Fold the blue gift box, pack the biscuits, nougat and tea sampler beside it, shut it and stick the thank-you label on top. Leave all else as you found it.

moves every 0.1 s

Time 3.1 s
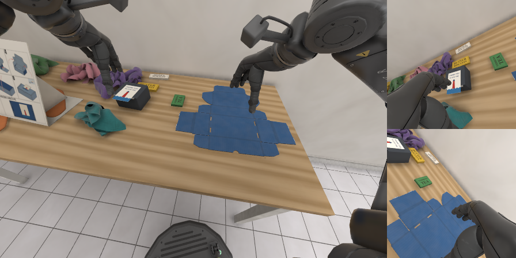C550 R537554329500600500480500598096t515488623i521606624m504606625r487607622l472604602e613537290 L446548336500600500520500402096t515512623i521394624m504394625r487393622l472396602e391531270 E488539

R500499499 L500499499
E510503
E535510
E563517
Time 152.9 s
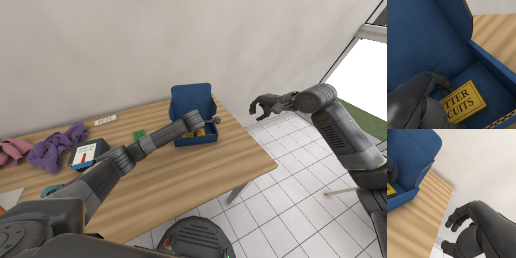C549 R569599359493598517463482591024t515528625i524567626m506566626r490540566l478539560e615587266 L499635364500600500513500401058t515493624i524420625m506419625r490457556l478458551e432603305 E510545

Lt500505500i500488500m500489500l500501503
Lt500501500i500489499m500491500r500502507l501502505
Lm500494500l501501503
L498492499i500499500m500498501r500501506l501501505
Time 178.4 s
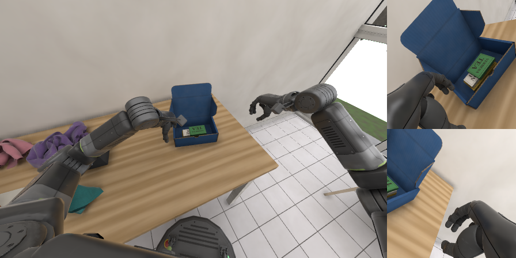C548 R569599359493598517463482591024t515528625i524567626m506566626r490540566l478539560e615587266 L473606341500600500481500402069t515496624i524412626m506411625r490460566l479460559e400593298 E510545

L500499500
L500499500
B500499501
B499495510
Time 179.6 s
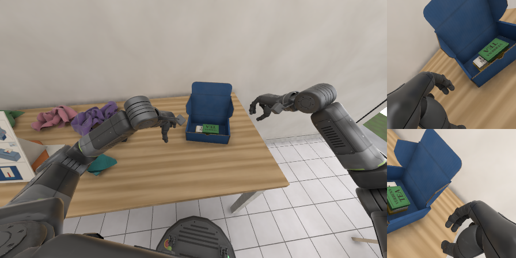C548 R569599359493598517463482591024t515528625i524567626m506566626r490540566l478539560e614587266 L473606342500600500480500402069t515496624i524412626m506411625r490460566l479460559e399593298 E510545

B499490520
hold
hold
hold
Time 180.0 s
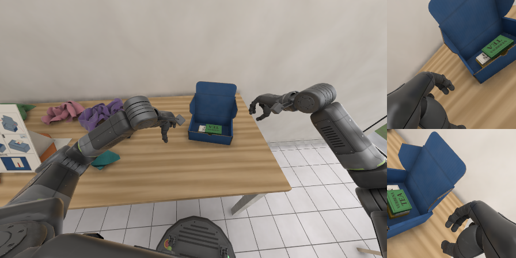C549 R568599359493598517463482591024t515528625i524567626m506566626r490540566l478539560e615587266 L473606341500600500480500402069t515496624i524412626m506411625r490460566l479460559e400593297 E510545

hold
hold
hold
hold
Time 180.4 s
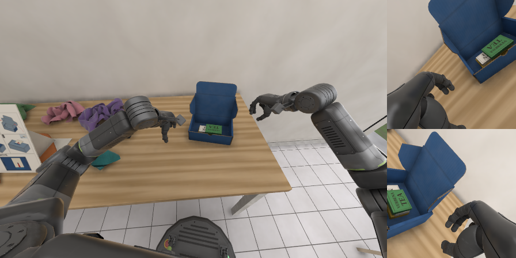C549 R569599359493598517463482591024t515528625i524567626m506566626r490540566l478539560e615587266 L473606341500600500480500402069t515496624i524412626m506411625r490460566l479460559e400593297 E510545

hold
R489479504500506500500t500497500i500502500m500503500 L493493518500509500500
R478460509499511500500t500496500i500504500m500504500 L487486537500519500500
R471448513499514500500 L483482549500524499500
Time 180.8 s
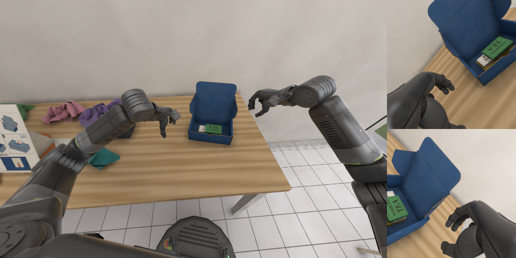C548 R565591361494598517470482594028t515525625i524569626m506569626r490540566l478539560e611584272 L470604349499600499468499405069t515496624i524412626m506411625r490460566l479460559e397590298 E510545

R472450513499514499500 L483483548501524499500
R473449512499514499500 L483483548501523499500
R473450512499515500500 L485483544501522499500
R468460517499515500500 L491488528501514499500
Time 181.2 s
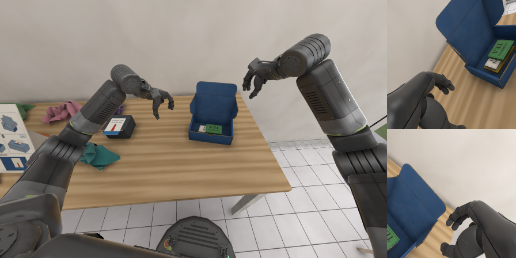C549 R554571366498599515490484598032t515524625i524571626m506570626r490540566l478539560e601572287 L464597368500600499439499421069t515496624i524412626m506411625r490460566l479460559e398583302 E510545

R463471523499516500500 L497494510
R459486529499515500500 L499498500501501500500
R458499531500514499500
R467514527500511499500
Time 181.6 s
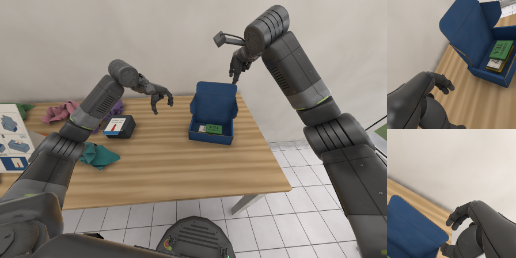C549 R538564378501599513511486598032t515524625i524571626m506570626r490540566l478539560e581562299 L464596371500600500435500424069t515496624i524412626m506411625r490460566l479460559e399582303 E510545

R478524520500508500500 L501499499
R492531512
R499530505t500505500i500496500m500497500
R502519500t500507500i500494500m500494500e504510497
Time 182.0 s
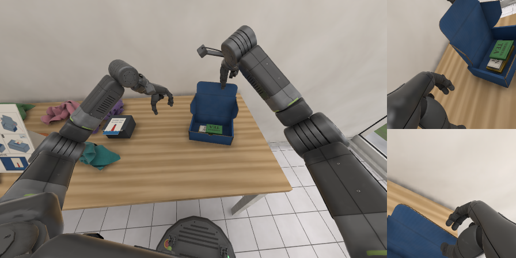C549 R532575384503599513518487597030t515525625i524570626m506570626r490540566l478539560e574566300 L464596371500600500435500424069t515496624i524412626m506411625r490460566l479460559e399582302 E510545

Ri500494500
R500500499501500500500t500505500i500494500m500494500
R500499499t500504500i500494500m500494500
Rt500505500i500493500m500494500
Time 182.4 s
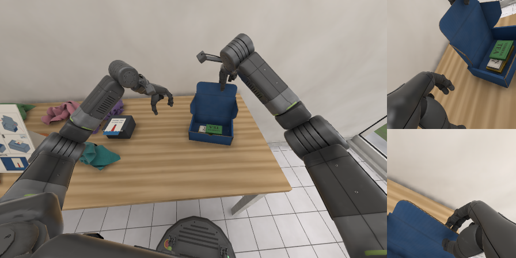C549 R532578384503599514518486597015t515532625i524561626m506562626r490540566l478539560e575566300 L464596371500600500435500424069t515496624i524412626m506411625r490460566l479460559e399582302 E510545

Rt500505500i500493500m500494500
Rt499505500i500493500m500494500
Rt499505500i500493500m500494500
Rt500505499m500494499
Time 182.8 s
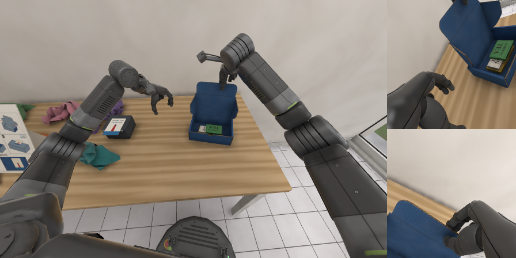C549 R532578384503599514518486597002t515537625i524554626m506555626r490540566l478539560e575566300 L464596371500600500435500424069t515496624i524412626m506411625r490460566l479460559e399582302 E510545

R501499497502500500500i499496499m500498499
R500501490512500498500t501513495i498493497m499495497r500500498l501501498
R499504482523500495500t502520492i497490495m499492495r500500497
R498507477529500494500t503522491i497489495m499491495r500500497l501500497
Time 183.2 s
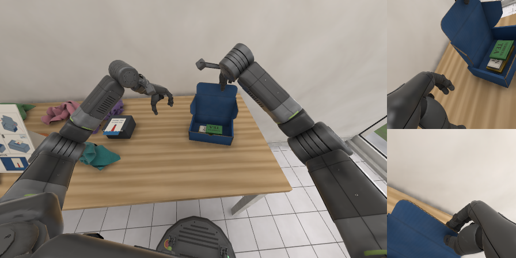C549 R532578381506595529518470594000t515539624i525552626m506553625r490540565l479540558e580572297 L464597371500600500435500424069t515496624i524412626m506411625r490460566l479460559e399582302 E510545

R498510478530500495500i496488495r500500497l500500498
R498514481529500495500t502519492m499490495r500500497l500500498
R498518484529500495500r500500497l500500498e516531479
R499523487529500494500e513530479
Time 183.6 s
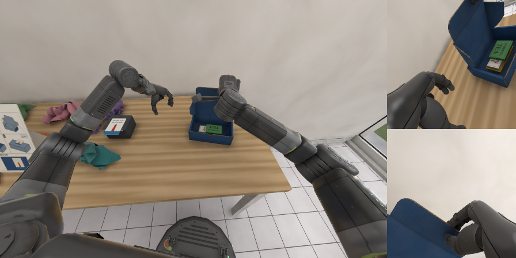C548 R531580375512573567514432572000t515541623i524554626m506554626r490540561l479540555e589585290 L464596371500600500435500424069t515496624i524412626m506411625r490460566l479460559e400582303 E510545

R500527490529500494500t502519492r500500497l500501498e508531479
R501531494529500494500e503532479
R501532498528500494500r500501497l500501498e498528482
R502530500529500494500e493523487
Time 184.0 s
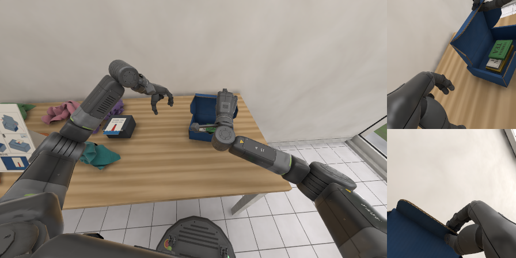C548 R530586373517539591507408538000t515542623i524554626m507554626r491540558l479541553e590596282 L464596371500600500435500424069t515496624i524412626m506411625r490460566l479460559e400582303 E510545

R502527502529500495500e487517493
R503526504529500495500i497487495m499490495r499501499l500501499e480513500
R503523505526500495500
R502511502508500498500
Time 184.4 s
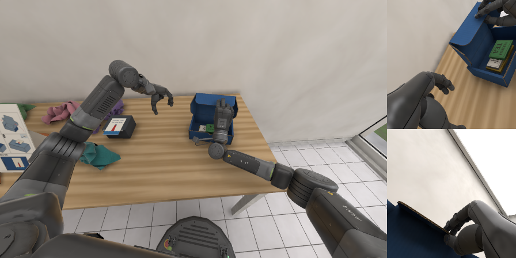C548 R530594374519497598500400497000t515541624i524554626m507555626r490542556l478542552e583602281 L464596371500600500435500424069t515496624i524412626m506411625r490460566l479460559e400582303 E510545

R501497498488500502500t502520491r500502499l500500499
R501488495476500504500
R501487495475500504500
R500492497484500502500
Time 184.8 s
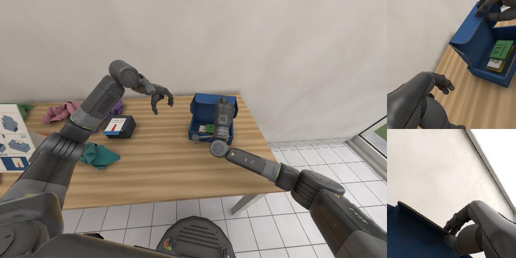C548 R530591373518520596504402520000t515540624i524554626m506554625r490543556l478542551e588601279 L464596371500600500435500424069t515496624i524412626m506411625r490460566l479460559e400582303 E510545

R501498498493500500500
hold
R501502500
hold
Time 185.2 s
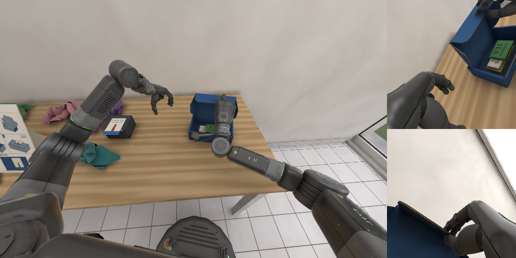C548 R530590372518525595504403525000t515540624i524554626m506554625r490543556l478542551e589601279 L464596371500600500435500424069t515496624i524412626m506411625r490460566l479460559e399582303 E510545

R501499499500500500500
hold
hold
Rt502522490i497488495m499492496
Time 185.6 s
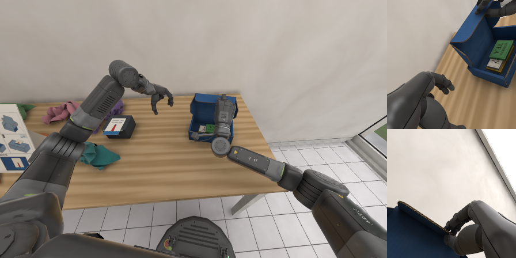C548 R530589372518524595504403524000t515540624i524553626m506553625r490543556l478542551e589601279 L464596371500600500435500424069t515496624i524412626m506411625r490460566l479460559e399582303 E510545

Rt502520492i498489496m499493497 Lt500499500m500501500
Rt501509497i499495499m500497499 L506494502500501500500t500493500i500506500m500507500
Rt500499500i499500500m501500500 L513489507500502500500t500497500i500501500m500503500
Rt500499500i499501500m500501500 L518485510500504501500t501489500i500505500m500505500r500500499l500500499
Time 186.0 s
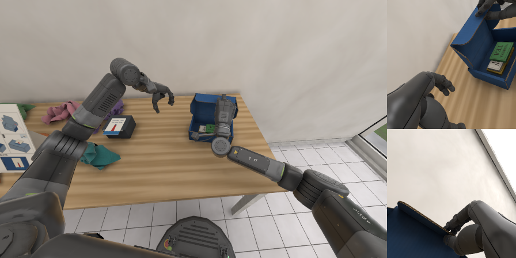C548 R530589372518524595504403524000t515539624i524554627m507554626r490543556l478542551e589601279 L466595373500600500434500425061t515492624i524415626m506416625r490460566l479460559e402581305 E510545

Rt500499500i500505501m500502500 L519484511500504501500t500498500i500503500r500500501l500501500
Rt500499500i500503500m500502500 L518483510500504500500t500496500i500504500m500505500
Rt500497499i499500498m500504499 L518483510500504500500t500501500i500501500m500501500r500500501l500500501
Rt500491500i501513498m500508500r500498504l501498504 L518483510500504500500t501486499i499506500m500506499r500500498l500500499
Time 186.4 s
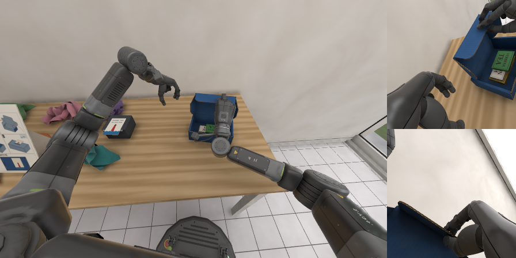C549 R530590372518525595504403524005t515537624i523556627m507557625r490543556l478542551e589601279 L473588377500600499430499429053t515487624i524418626m506420625r490460567l479461559e410577311 E510545

Rt500486500i501520496m500513500l500499503 L518484510500503500500t500498500i500503500m500502500r500500499l500500501
Rt500488500i500520496m500512500r500498507l501498506 L518484510501503500500t500491499i500506499m500506499r500500499l500500499
Ri499511499m500508500r500500504l500499503 L518484510501504500500t499505500i500500499m500499500r500500501l500500501
Rt500497500i500500502m500505500r500500504l500500503 L518485510500504500500i500499500
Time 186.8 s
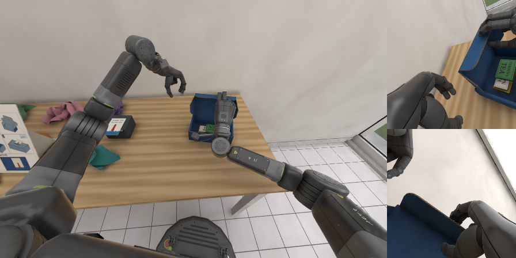C549 R530590372518525595504403525036t515523624i523577623m507572625r490541562l478539556e589601279 L480582382500600500426499433040t515480624i524424625m506424625r490460565l478461559e418572316 E510545

Ri500495502l500500502 L519486510500504500500
R499498493i500495501r500500502 L521490510500504500500t500502500
R498497484499500500500m499499499r500500502l501500502 L522496509501504500500
R497496478m500498500 L521505507
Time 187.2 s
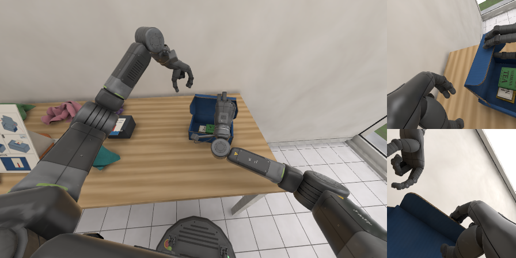C549 R529590369518526595504403525037t515522624i524573625m506574625r490541565l478539559e589601278 L488579386500600499422499437048t515485624i524422625m506422625r490460566l478461560e427568320 E510545

R497493476t500497500i500501500m500501500r500499501 L519511504
R508489478493496500500t500493500i500506500m500505500e522493491 L517517502500500500500
R523485481482490500500i500507500m500505500e545477486 L514520501
R534481482476486499500i500504500e558462481 L513521500
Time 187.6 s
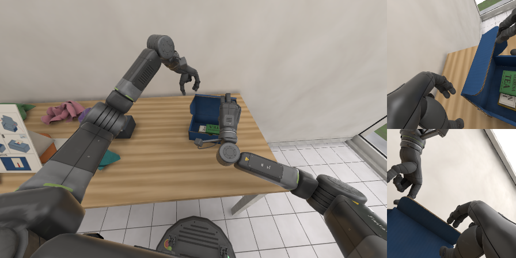C549 R533587361512537592502407537047t515516624i524578625m506578625r490540566l479539560e599598273 L495585388500600499422499438048t515485624i524422625m506422625r490460566l478461560e432570320 E510545

R535480481474484499500e559452478 L513521499
R533481482474484499500e554445476 L509521499
R531482483474484499500 L505523499
R527485489475486499500 L501517499
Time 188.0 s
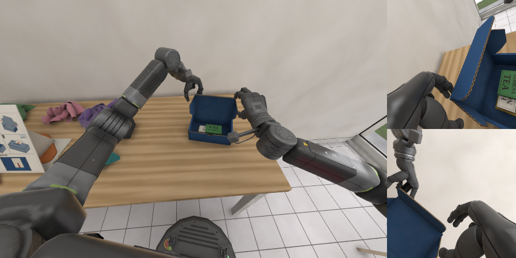C549 R545581353494568574489426567049t515515624i524579625m506579625r490540566l479539560e620577264 L499595388499600499422499438048t515485624i524422625m506422625r490460566l478461560e433575319 E510545

R524489497474486498500e524444484 L500508499
R517495511474487496500e510450500
R511500528474488493500
R503505540474488491500
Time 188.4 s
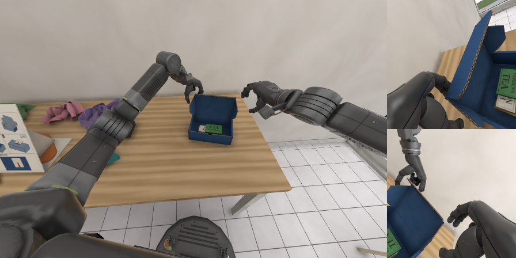C549 R553579357489589543472455585049t515515624i524579625m506579625r490540566l479539560e625557263 L499597388499600499422499438048t515485624i524422625m506422625r490460566l478461560e433576319 E510545

R499508545474488490500
R497511544475489490500
R495516540477490491500
R492523531482491493500
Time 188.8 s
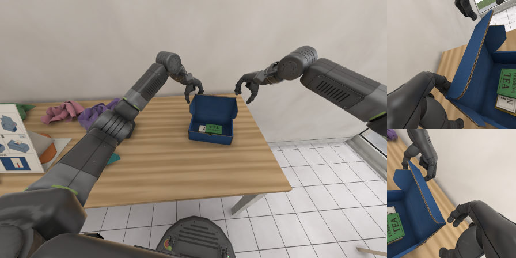C549 R553584373497600508454492589049t515515624i524579625m506579625r490540566l479539560e609549283 L499597388499600499422499438048t515485624i524422625m506422625r490460566l478461560e433576319 E510545

R489534518490495496500
R490536507
R495522501
R499506499
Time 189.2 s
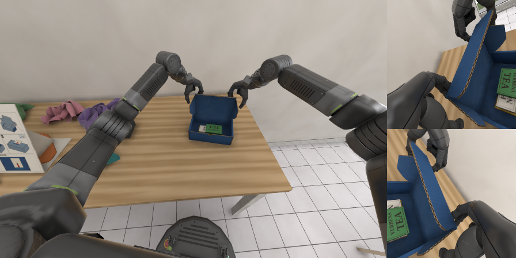C549 R550596378500600498450502587049t515515624i524579625m506579625r490540566l479539560e600554290 L499597388500600499422499438048t515485624i524422625m506422625r490460566l478461560e433576318 E510545

hold
hold
hold
hold
R491500493505503499500t500502500 L507500490505497499500t501498500i500501500
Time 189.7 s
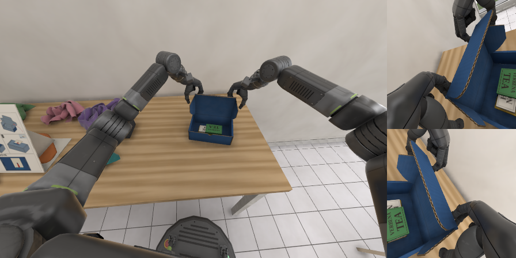C549 R550597378500600499450501587049t515515624i524579625m506579625r490540566l479539560e600554290 L499597388500600499422499438048t515485624i524422625m506422625r490460566l478461560e433576319 E510545

R482502486511506499500t501507500i500497500m500497500r500500499l500500499e513497491 L512501480510493497500t501494500i500503500m500502500r500500499l501500498
R481505477519506500500t500501500i500498500m500498500r499500500l500499500 L510505472516494493500t500498500i500501500m500501500r500500499l501500500
R486507472524503501500t501504500i500498500m500498500r500500499 L503508470521497490500t501493500i500503500m500503500r500500499l500500499
R490513470527499502500t501498500m500501500r500500501 L498513469525501489500t501502500i500499500m500500501r500500501l500500501
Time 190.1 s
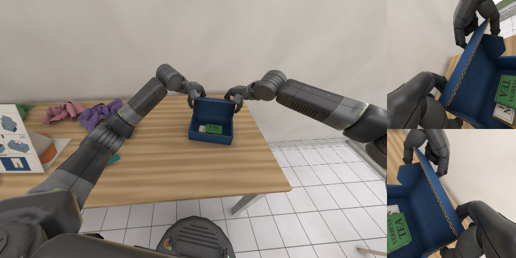C549 R544599372502597522457481588044t514518624i524577625m506576625r490540566l479539559e609555283 L503599380507598521427519434042t514481624i523424625m506423625r490460565l479461559e423587312 E510545

R493516471529495501500t501500500m500500501 L495516470527504490500t501501500i501500500m500499500
R495519474528490499500t501499500i500499500m500499500 L494520474527509492500t501503500i501501500m501500500e461531459
R498521477527486495500i501500500m500497500 L494522477527514495500i501500500
R499522481524482491500t501509499i500496500m500496499r500500499l500501499 L494523481526518500500t501491499i499504499m500505499r500500499l500500499
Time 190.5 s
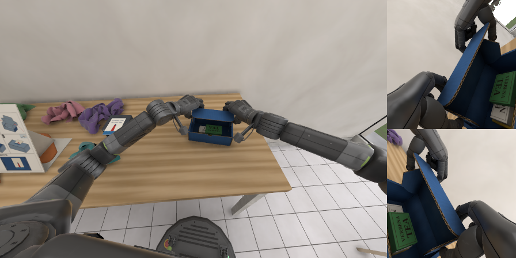C549 R542604364498584555449452571045t515517624i523577625m506576625r490540566l479539560e618571270 L501604371521584550426547452045t515483624i524423625m507423625r490460566l479461560e407600297 E510545

R500522484521481488500t502519497i499491499m500492498r500500497l501501498 L494523485524520503500t501481497i499509499m499508498r500500497l500500497
R501514491513487491500t502525495i499488498m500490497l501500497 L495515492515513503500t502474494i499513498m499511497l501500497
R501506497t501513497i500492498m500495498r500500497l501500497 L497506498506505501500t501485496i500511498m500506498r500500497l501499497
R501501500501499499500t499505499i500491499m500497500r500500497 Lt500495499i500509499m500503500r500500497l501499497
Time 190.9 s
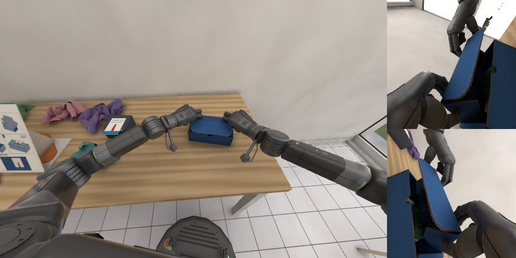C548 R542610359494569572430446546023t517532622i523574625m506566623r490540563l479539557e621579262 L500610367532568566418555483023t517468622i523426625m506434622r490460563l479461557e399599291 E510545

Rt498499500i500493499m500500501r500500497l501500498 Lt498501501i500508500m500500502r500500497
Rt497497501i500495500m500501502r500500497l500500498 Lt497503501i500505500m500498502r500500497l500500498
R501500500500500500500t497497501m500503501r500500497l500500498 L499500500500500501500t497503501i500504500m500497501r500500497l500500498
Rt498498501i501497500m500503501r500501498l500501499 Lt498503501i500502500m500497501r500499498l500499498
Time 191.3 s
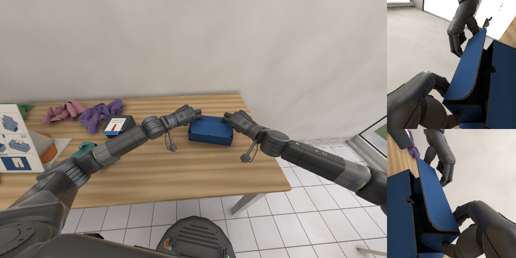C548 R542611359494569573430446546027t515527623i523572625m506567624r490540560l479539554e621580262 L500611367532568566418555483027t515472623i523427626m506433624r490460560l479460554e399599291 E510545

Rt499498500i501498500r500502500 Lt500502500r499498500l500499500
Ri500499500m500502500r500501501l500501501 Lt501502500m500498500r499499502l500500502
Rt501499500m500501500r500500502l500500502 Lt501499500i500503499m500501500r500500503l500501503
Rr500500503l500499503 Lm500501500
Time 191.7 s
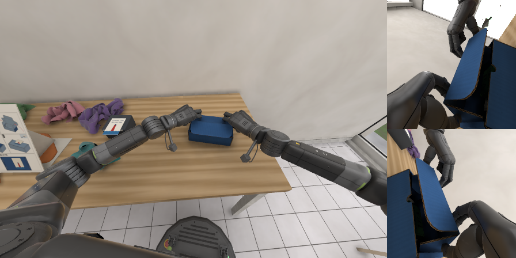C548 R542611359494569573430445546033t514523624i524572625m506570625r490541560l479540554e621580262 L500611367532568566418555483031t514476624i523428626m506430625r490459561l479460555e399599291 E510545

Lr500500502l500500502
Rm500501500r500500502l500500502 Lt501499500r500500502
Ll501500502
R500498500t501500500r500500501 Li500501500
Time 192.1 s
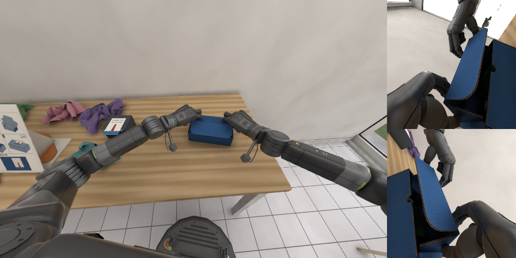C548 R542611359494569572430446546034t514523624i524572625m506571625r491541563l478540557e621580262 L500611367532568566418555483030t514476624i523428625m506431625r490459563l479460557e399599291 E510545

R503490504494504503500i500499500 L498490505494496500500l500501500
R508480510487509506500t499500500i500501500r500500499l500500499 L496478511486490499500t500501500i500499500r500500499l499500499
R511478514483511507500t500499500i500502500m500501500 L495469514481487499500i500499500m500499500
R512483515481510506500t500498500i500503500m500502500 L496467512479487500500t500503500i500498500m500497500
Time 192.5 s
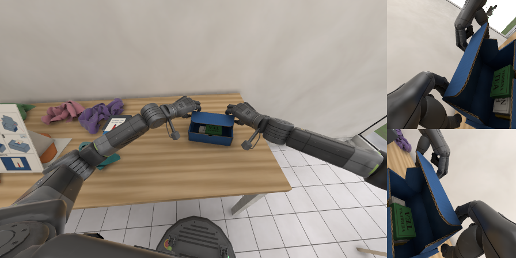C549 R546605363496580559440450563035t514522624i524573625m506571625r491541563l478540557e621570267 L498603371524580554422550461032t514476624i523427625m506431625r490459563l478460557e402597296 E510545

R510490513481505504500t500497500i500503500m500503500 L497468509480490501500t500505500i500496500m500494500
R508495510482499503500t500495500i500504500m500505500e493449516 L499471505482493502500t501510500i500491500m500490500r500500502l501500501
R506497509484496503500t500490500i500509500m500510500r500500502l500500501e488444517 L499474503484494502500t501514500i500486500m500486500l501500502
R505497508487496502500t501486500i500513500m500514500l500500502e485448515 L500478502487496502500i500490500r500500502
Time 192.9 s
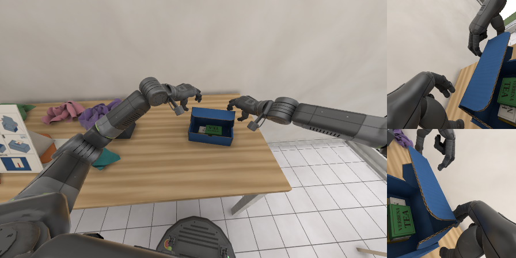C549 R549604367492592538441464573052t514514624i524581626m506580625r491541563l478540557e618550274 L497592373517592534426535442057t515489624i523415625m506418625r490459564l479460558e408588306 E510545

R505499507489497501500t501483500i500516500m500517500l501499502e485462512 L501484501489497502500i500496500m500494500r500500502
R505499506490498501500t501482500i500517500m500517500r500500502l501500501e486476511 L501485501490497501500l500501501
R504500506491498502500t500484499i500513499m500517500l501500501e490495510 L501487500491497501500
R503501507491497502500t500488498i500508499m500512500l500500501 L502486501491496502500
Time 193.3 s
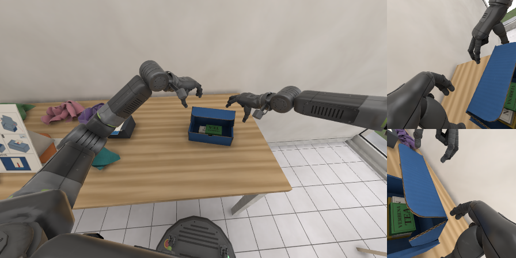C549 R551604370489596525439473575095t515492624i524601625m507602625r491541566l479539559e613539278 L498587373515597522428525435063t515492624i523413625m506414625r490459566l478461559e413582311 E510545

R505504510486495502500t500494499i500506499 L509484500487493503500
R508507514480494503500 L516483500484489505500
R507509515478493504500 L524487500483485507500
R504511514478492504500 L528491499484483508500
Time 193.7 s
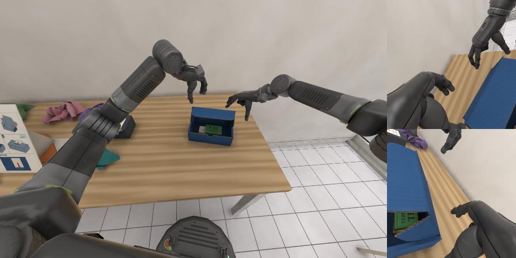C549 R553608375483599497433491574096t515488623i524605625m507606625r491541566l479539559e606550285 L505582372505600501440503420063t515492624i523414625m506414625r490459566l478461559e425573318 E510545

R500518511483494502500 L531494498485482508500
R496525509489496501500 L530495497485483508500
R491533505494498501500 L531495497485483508500
R487536501498500500500 L531496497485483508500e551467502
